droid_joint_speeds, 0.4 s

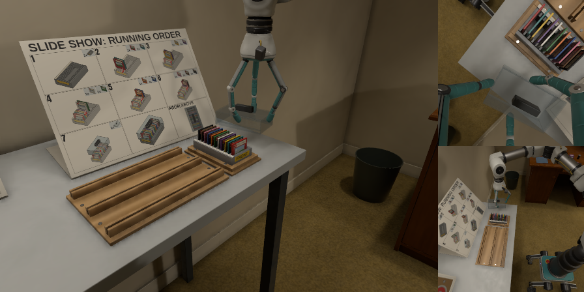R joints 116 58 -118 85 -78 82 -165, 575 -347 71, 0 0 -100, 99 15 0, 78, tips 0 -41 198, 41 22 199, -42 22 199. Torso joints 300. Base. Camera 153 262 350, 60 -67 -45, -75 -67 0

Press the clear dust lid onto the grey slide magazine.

[0.10, -0.21, 0.03, 0.24, 0.10, 0.02, 0.71, 0.64, 0.000, -0.002, 0.001, -0.007, 0.004, -0.001, 0.004, 0.005, -0.001, 0.002, 0.000, 0.000, 0.000]
